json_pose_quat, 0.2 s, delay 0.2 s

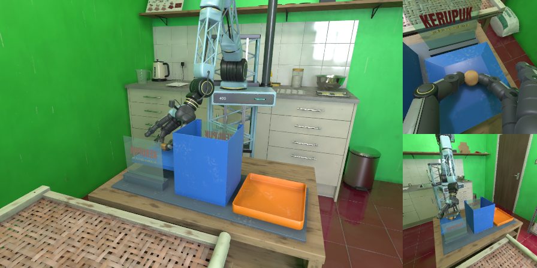R 640 -265 114, 48 -46 -74, -64 -76 5, 23, tips 0 -21 175, 30 99 175, 0 25 177, -30 99 175. Camera 1532 -20 470, -94 -11 -33, -12 99 0
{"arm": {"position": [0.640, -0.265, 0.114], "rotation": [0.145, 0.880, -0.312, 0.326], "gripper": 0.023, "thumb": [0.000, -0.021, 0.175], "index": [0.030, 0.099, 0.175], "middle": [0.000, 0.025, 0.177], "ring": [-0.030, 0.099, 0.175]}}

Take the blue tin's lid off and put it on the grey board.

{"arm": {"position": [0.640, -0.263, 0.069], "rotation": [0.144, 0.880, -0.312, 0.327], "gripper": 0.008, "thumb": [0.000, 0.004, 0.163], "index": [0.030, 0.098, 0.175], "middle": [0.000, -0.016, 0.157], "ring": [-0.030, 0.098, 0.175]}}
